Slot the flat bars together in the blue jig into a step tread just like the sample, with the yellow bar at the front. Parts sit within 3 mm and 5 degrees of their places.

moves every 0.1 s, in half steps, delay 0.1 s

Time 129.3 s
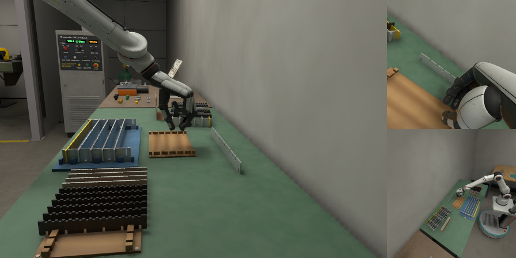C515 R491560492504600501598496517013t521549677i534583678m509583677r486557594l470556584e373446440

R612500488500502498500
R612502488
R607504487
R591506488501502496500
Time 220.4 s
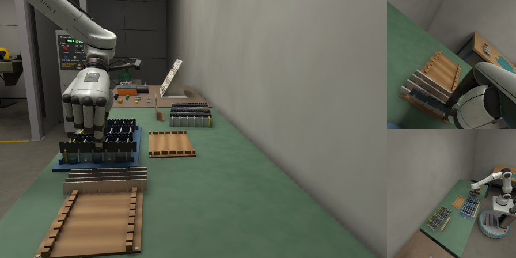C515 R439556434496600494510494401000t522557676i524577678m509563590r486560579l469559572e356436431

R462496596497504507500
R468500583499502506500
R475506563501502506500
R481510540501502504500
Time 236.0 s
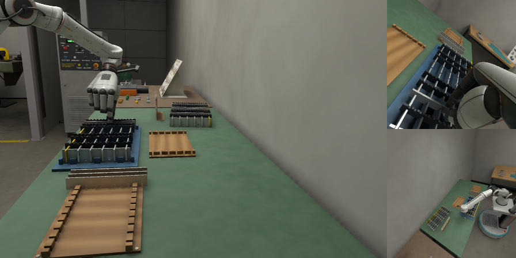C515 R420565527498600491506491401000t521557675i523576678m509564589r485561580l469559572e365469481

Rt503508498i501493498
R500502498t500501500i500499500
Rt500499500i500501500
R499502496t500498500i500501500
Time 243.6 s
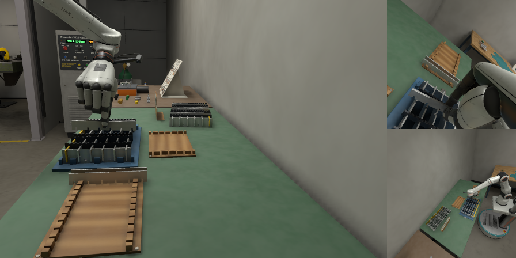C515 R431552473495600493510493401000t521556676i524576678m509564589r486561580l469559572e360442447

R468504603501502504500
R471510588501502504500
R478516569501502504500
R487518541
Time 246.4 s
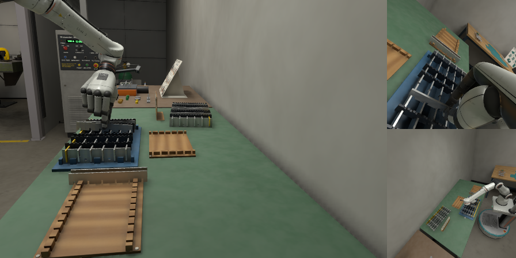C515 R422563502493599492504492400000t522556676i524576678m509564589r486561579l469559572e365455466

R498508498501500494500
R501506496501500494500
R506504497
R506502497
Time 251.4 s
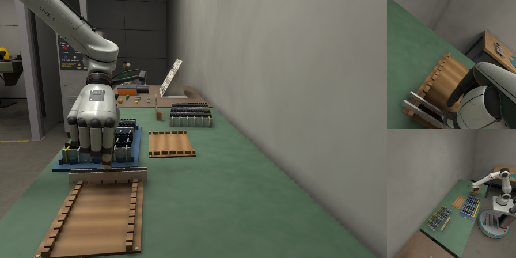C515 R448566420500600500515500401001t521550676i522583678m509562605r486557594l470556585e361437427

R500522498
R500520498
R499516496
R499512496
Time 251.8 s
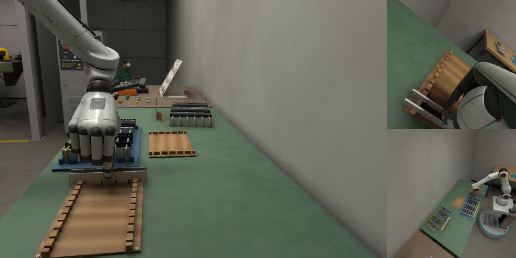C515 R448571419500600500515500401001t521550676i522583678m509562605r486557594l470556585e364439428

R497510496t500501500i500498500
R496506503t500503500i500496500
R497502507t500500501i501495500
R497500507t500497501i501495500
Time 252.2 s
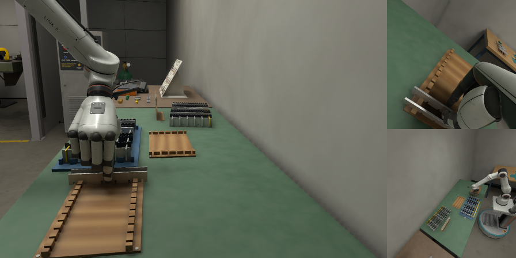C515 R448573419500600500515500401000t521552676i523581678m509562605r486557594l470556585e365439428

Ri501495500
hold
Rt500503499i500495498m500500499r500500499l500500499
Rt501510497i502490495m500500496r500500496l501500496
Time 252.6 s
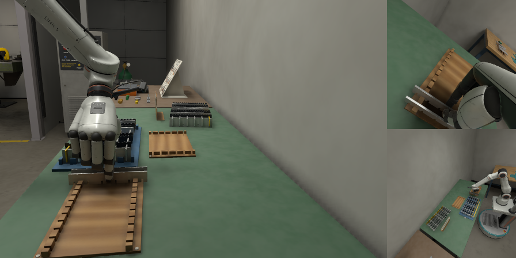C515 R448573420500600500515500401000t522554676i523577679m509562605r486557594l470556585e365439429

Rt501515495i502486494m500500495
R498498500t501513496m500500495r500500496l501501496
Rm500500495r500500496l501501496
R500496498m500500496r500501496
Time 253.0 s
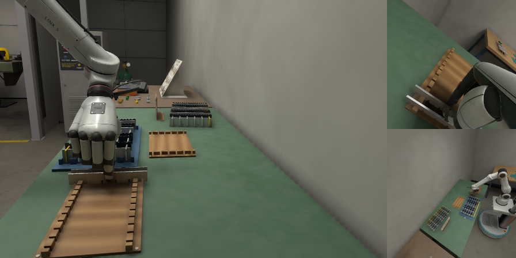C515 R448573420500600500515500401000t522556675i523576678m509562600r486557589l470556581e365439429

R500484498m500500496r500501496l501501497
R498466500m500500496r500501496l500501497
R496446503
R496434511m500500496r500501496l500501497
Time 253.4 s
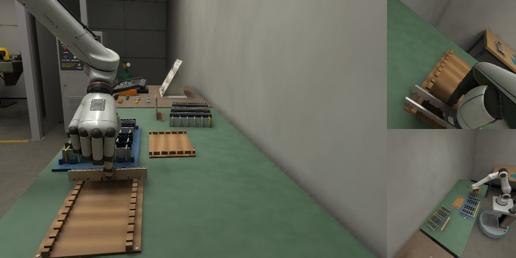C515 R448570420500600500515500401000t522556675i523576678m509562595r486558584l470558576e363438428

R486442537498502500500
R479458563m500501497r499502498l500501498
R475476567496502503500
R480488558499502504500m500502498r499502499l500501499
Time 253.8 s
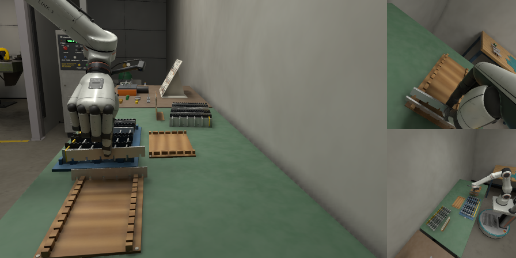C515 R446558428500600499514499401000t521556675i523576678m509562591r486559581l469559573e357436428

R481492554499502504500
R481492552499502504500
R481492554
R481492552500502502500
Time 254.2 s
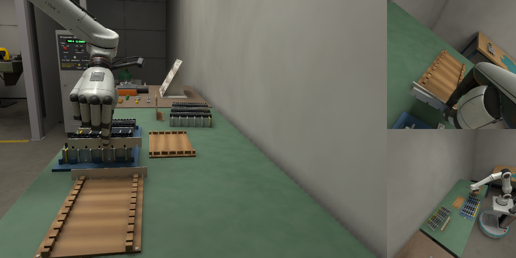C515 R442556440498600497513497401000t521556675i523576678m510565589r485560580l469560573e357436432

R481492552498502502500
R481492554499502504500
R481494552
R481494552500502502500
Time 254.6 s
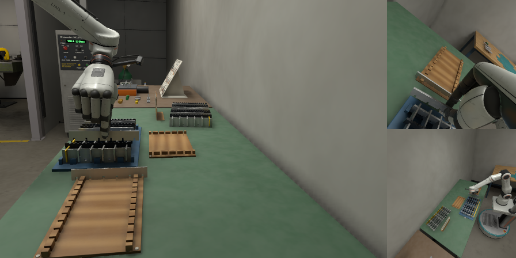C515 R438554452497600495511496401000t521556675i523576678m510565589r485560580l469560573e358438437

R479494553498502502500
R481494552499502504500
R481494554
R481496552500502502500
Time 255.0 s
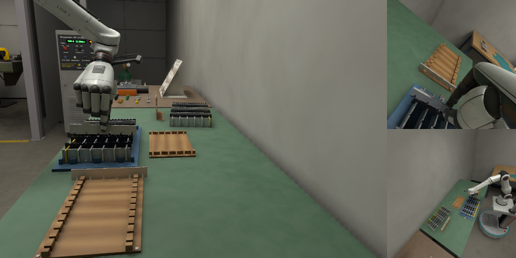C515 R433553464495600494510494401000t521556675i523576678m510565589r485560580l469560573e359440442

R481496552500502502500
R481496554499502504500
R476496571499502504500
R470498584499502504500
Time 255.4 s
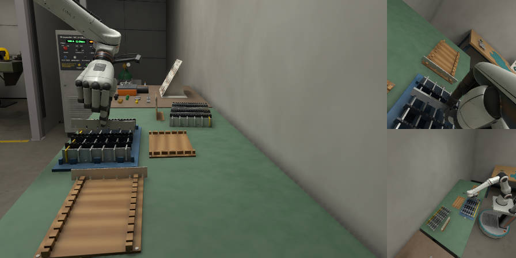C515 R430552475494599492509493401000t521556675i523576678m510565589r485560580l469560573e361442448

R471506576
R481514552500502502500
R488520526
R495520509
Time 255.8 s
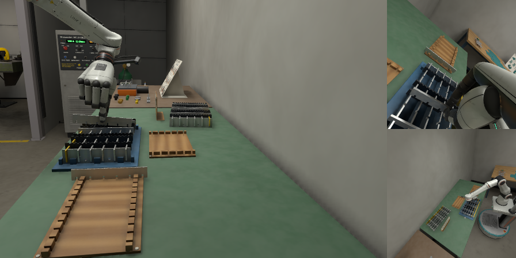C515 R424554491492599490507491401000t521556675i523576678m510565589r485560580l469560573e363448458

R498512498
hold
R499498496
hold
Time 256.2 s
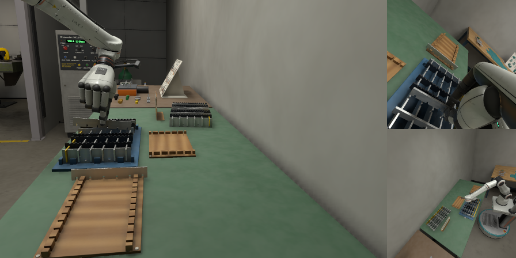C515 R424557493491599491507492401000t521556675i523576678m510565589r485560580l469560573e363449459

hold
R501500496500498502500
R501504496502498502500
R501508496
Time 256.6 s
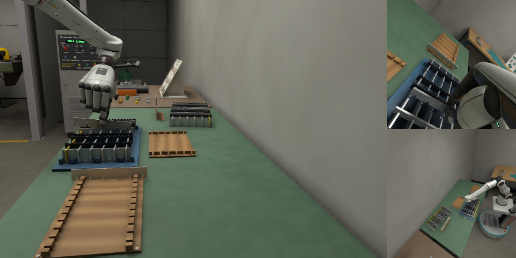C515 R424557493491599491508492401000t521556675i523576678m510565589r485560580l469560573e363449459

R499508496
R498508498
R498506502
R497502507
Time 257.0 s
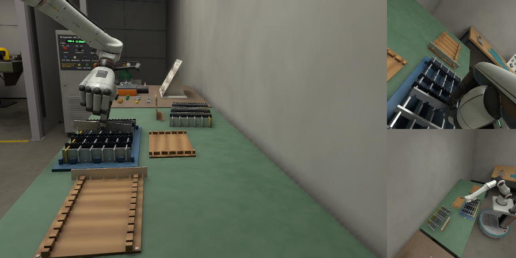C515 R424560493490599492508493401000t521556675i523576678m510565589r485560580l469560573e364450459

R499500504
R499502496
R500504490
R499502494
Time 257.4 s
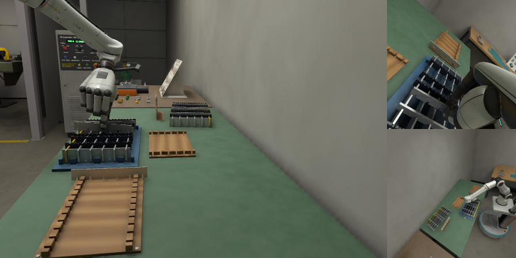C515 R424561493491599492508493401000t521556675i523576678m510565589r485560580l469560573e364450460

R498502500
R498504502
R499504496502500498500t503512496r500501499
R499504492501500496500
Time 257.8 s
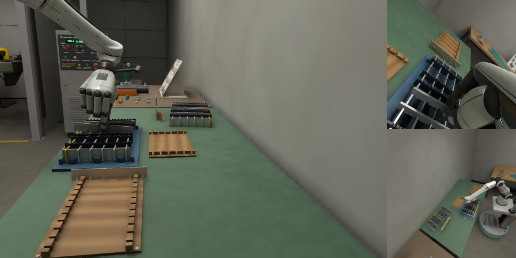C515 R424562494491599492508493401000t521556675i523576678m510565589r485560580l469560573e365451461

R499502496501500494500
R498502502501500494500
R498506500501500494500
R499508496501500494500
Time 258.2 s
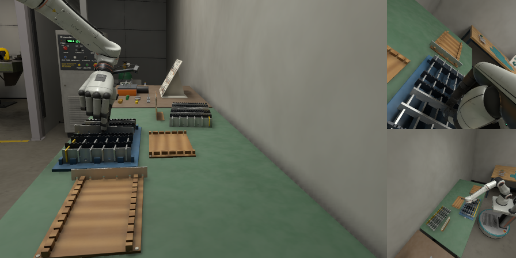C515 R424563494495600493508493401000t521556675i523576678m510565589r486561579l469560572e364450460

R501506496501500496500
R506504497501500496500
hold
R498502498
